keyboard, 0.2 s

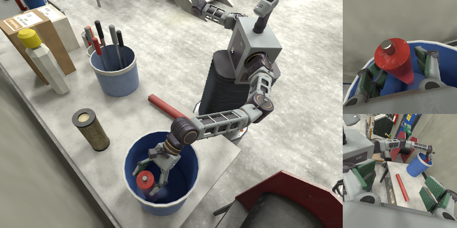R 201 426 1141, 21 42 -88, -92 -21 -32, 112. L -63 667 169, -55 64 -54, -71 -2 70, 79. Camera 1043, 3 82 57, 100 -4 0

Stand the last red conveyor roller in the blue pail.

-
